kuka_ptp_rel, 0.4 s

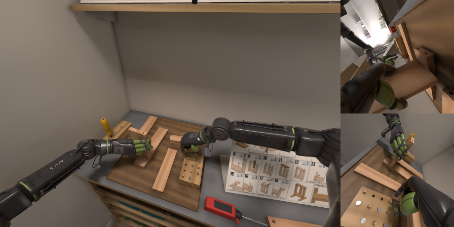R joints 74 59 -92 108 75 -41 2, 469 -184 97, 0 -1 -100, 65 76 0, 6, tips 15 32 124, 15 62 126, 6 44 75, -10 40 66, -22 39 60. L joints 55 33 -71 71 -34 46 6, 570 20 122, 68 -68 -27, 71 71 -1, 81, tips 14 -3 124, 22 -106 124, 3 -92 126, -13 -95 122, -27 -104 102. Torso joints 453. Base. Head -13 38. Camera 108 -20 635, 77 -17 -61, -22 -98 0

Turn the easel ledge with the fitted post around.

R: PTP_REL {A1 0.00, A2 -0.06, A3 0.00, A4 -0.11, A5 0.08, A6 0.00, A7 -0.08}
R: GRIP(5.5)
L: PTP_REL {A1 -0.69, A2 -0.63, A3 0.23, A4 -1.24, A5 0.08, A6 0.47, A7 -1.06}
L: GRIP(66.7)
L: SET_thumb({thumb_x 1.3, thumb_y 0.8, thumb_z -0.1})
L: SET_little({little_x -1.0, little_y -0.1, little_z 0.4})
